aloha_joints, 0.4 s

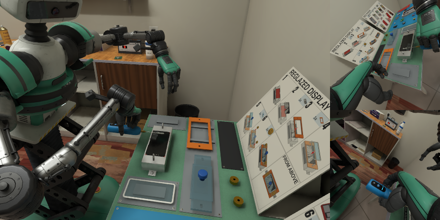R joints 61 45 -56 126 88 -75 -20, 348 -22 40, -14 0 -99, -3 100 0, 26, tips 15 27 124, 23 68 125, 6 68 125, -8 34 87, -21 39 94. L joints 90 74 -70 123 89 -61 3, 481 184 122, 1 -1 -100, -70 71 -1, 42, tips 15 -18 124, 24 -75 125, 6 -76 125, -10 -40 66, -21 -39 60. Torso joints 171. Base. Camera 595 -656 513, -12 85 -51, 99 15 1
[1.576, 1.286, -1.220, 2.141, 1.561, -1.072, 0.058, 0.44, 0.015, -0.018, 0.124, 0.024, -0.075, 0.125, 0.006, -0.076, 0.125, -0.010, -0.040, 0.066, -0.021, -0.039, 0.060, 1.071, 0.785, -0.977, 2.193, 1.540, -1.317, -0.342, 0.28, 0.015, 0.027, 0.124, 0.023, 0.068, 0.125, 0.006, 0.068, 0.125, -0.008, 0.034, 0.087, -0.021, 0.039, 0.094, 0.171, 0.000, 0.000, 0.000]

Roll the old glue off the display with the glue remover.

[1.576, 1.285, -1.220, 2.140, 1.562, -1.072, 0.058, 0.44, 0.015, -0.019, 0.124, 0.024, -0.075, 0.125, 0.006, -0.076, 0.125, -0.010, -0.040, 0.066, -0.021, -0.038, 0.059, 1.072, 0.772, -0.982, 2.179, 1.549, -1.322, -0.340, 0.12, 0.017, 0.053, 0.114, 0.022, 0.056, 0.121, 0.006, 0.056, 0.121, -0.010, 0.040, 0.095, -0.020, 0.039, 0.094, 0.171, 0.000, 0.000, 0.000]
